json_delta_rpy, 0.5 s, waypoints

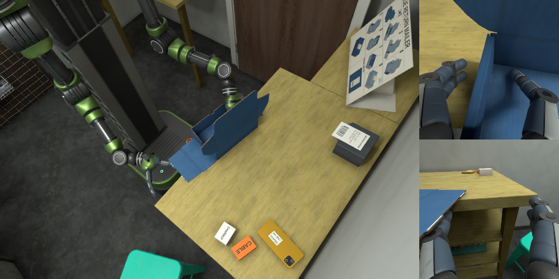R 502 -227 808, 99 -11 -7, -11 -99 7, 126, tips 0 -75 145, 12 74 147, -12 74 147. L 623 195 842, 76 4 -65, -4 -99 -10, 73, tips 0 45 145, 12 -45 147, -12 -45 146. Base. Camera 1053 -363 1913, -42 30 -86, 75 64 -14

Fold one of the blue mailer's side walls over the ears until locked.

{"right": {"position": {"x": 7.9, "y": 13.8, "z": -0.6}, "rotation": {"roll": 0.0, "pitch": 0.1, "yaw": 0.1}, "thumb": {"thumb_x": 0.0, "thumb_y": -0.8, "thumb_z": 0.0}, "index": {"index_x": 0.0, "index_y": -0.7, "index_z": 0.3}, "middle": {"middle_x": 0.0, "middle_y": 0.1, "middle_z": -0.6}}, "left": {"position": {"x": 5.6, "y": 12.1, "z": -7.4}, "rotation": {"roll": 1.2, "pitch": 1.1, "yaw": 0.4}, "grip": 0.63, "thumb": {"thumb_x": 0.0, "thumb_y": 5.8, "thumb_z": 0.0}, "index": {"index_x": 0.0, "index_y": -0.4, "index_z": 0.0}, "middle": {"middle_x": 0.0, "middle_y": 0.3, "middle_z": 0.8}}, "base": {"forward": -5.9, "left": -10.3, "turn_left": 0.0}}
